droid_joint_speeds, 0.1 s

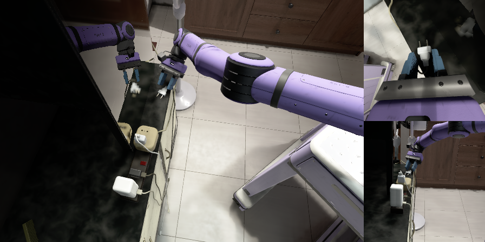R joints 64 101 -59 47 -67 -99 -140, 447 -791 31, 73 30 -61, 38 -92 0, 34. Camera 725 -328 761, -28 -35 -89, -80 60 2

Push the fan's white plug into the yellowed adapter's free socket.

[0.03, 0.04, 0.01, -0.08, 0.01, 0.04, 0.02, 0.64]
